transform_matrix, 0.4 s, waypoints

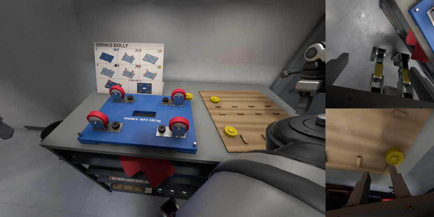R 62 -684 971, -36 6 -93, -10 -99 -3, 35. L 359 179 1106, 0 0 -100, 0 -100 0, 110. Base. Head -34 42. Camera 109 -47 1262, 62 -42 -67, -56 -83 0
right matrix: 0.926 -0.104 -0.363 0.062 -0.087 -0.994 0.063 -0.684 -0.367 -0.027 -0.930 0.971; gripper: 0.035
left matrix: 1.000 0.000 0.000 0.359 0.000 -1.000 -0.001 0.179 0.000 0.001 -1.000 1.106; gripper: 0.110
base: 0.000 0.000 0.000
head: -0.593 0.731

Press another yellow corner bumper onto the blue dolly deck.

right matrix: 0.895 -0.161 -0.416 0.014 -0.146 -0.987 0.068 -0.715 -0.421 0.000 -0.907 0.942
left matrix: 1.000 0.000 0.000 0.359 0.000 -1.000 0.000 0.179 0.000 0.000 -1.000 1.106
